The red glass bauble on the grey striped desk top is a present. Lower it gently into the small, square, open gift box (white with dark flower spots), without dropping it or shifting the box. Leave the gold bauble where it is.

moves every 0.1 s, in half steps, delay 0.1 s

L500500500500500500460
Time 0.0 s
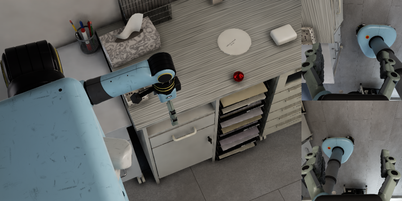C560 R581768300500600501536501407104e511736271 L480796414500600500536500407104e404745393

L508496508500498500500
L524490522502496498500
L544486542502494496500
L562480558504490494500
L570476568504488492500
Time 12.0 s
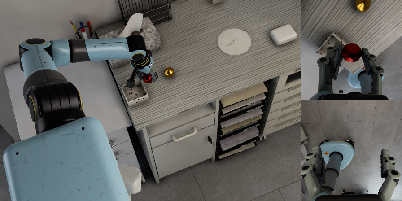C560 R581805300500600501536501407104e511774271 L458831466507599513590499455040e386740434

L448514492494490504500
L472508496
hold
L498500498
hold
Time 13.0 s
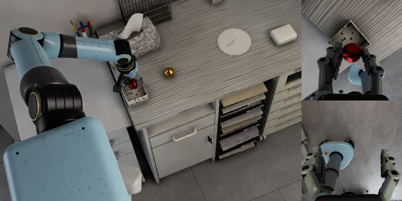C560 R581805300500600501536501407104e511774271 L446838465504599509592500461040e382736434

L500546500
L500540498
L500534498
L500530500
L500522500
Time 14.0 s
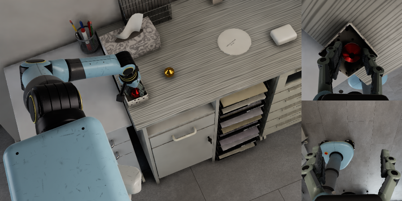C560 R581805300500600501536501407104e511774271 L446853465504599510592500461040e385755423

L500502500500500500505
hold
hold
hold
hold
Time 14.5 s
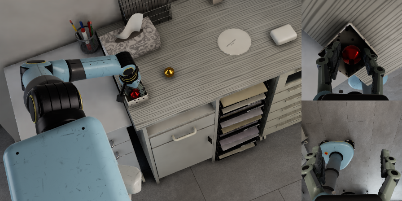C560 R581805300500600501536501407104e511774271 L446853465504599510592500461046e386756423

hold
L498490500
L498478500
L500466500
L500456500
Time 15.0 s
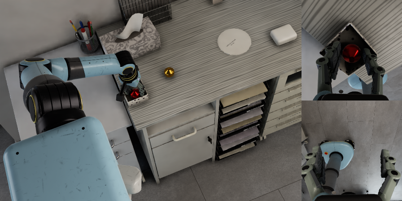C560 R581805300500600501536501407104e511774271 L446851465504599510592500461046e385753424

L498444500
L500440498
L500460498
hold
L500498500
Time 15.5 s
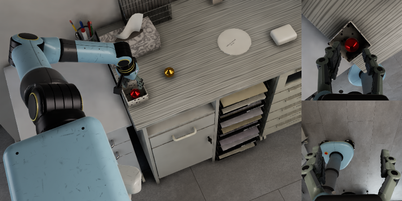C560 R581805300500600501536501407104e511774271 L446838465504599510592500461046e382737434

hold
L500498500500500500540
L498488504506500498540
L498474506514500494540
L498460506522500492540
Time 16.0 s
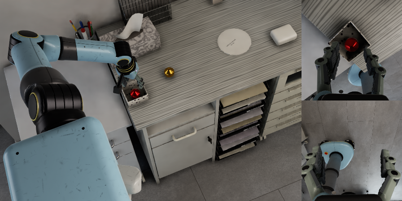C560 R581805300500600501536501407104e511774271 L446837465504599512592500462056e382735435

L502462502522500492535e566364568
L506478494510502494500e566406548
L504494492e532466518
L500498498e506494504
hold
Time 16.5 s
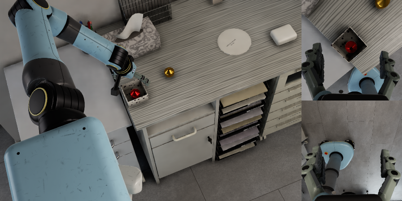C560 R581805300500600501536501407104e511774271 L446830465510596525592500461104e392711446

hold
hold
hold
hold
hold
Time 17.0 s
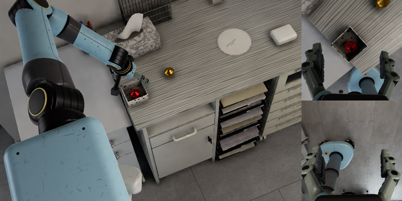C560 R581805300500600501536501407104e511774271 L446830465510596524592500461104e392711447

hold
hold
hold
hold
hold
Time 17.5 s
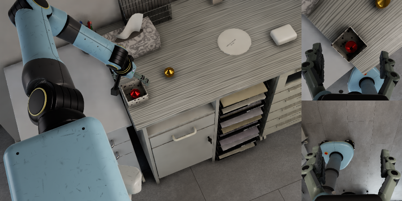C560 R581805300500600501536501407104e511774271 L446830465510596524592500461104e392711447

hold
hold
hold
hold
hold
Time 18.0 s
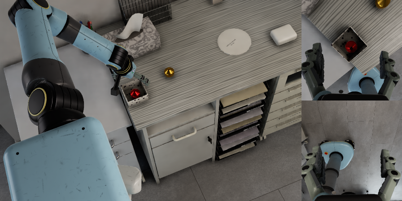C560 R581805300500600501536501407104e511774271 L446830465510596524592500461104e392711447

done
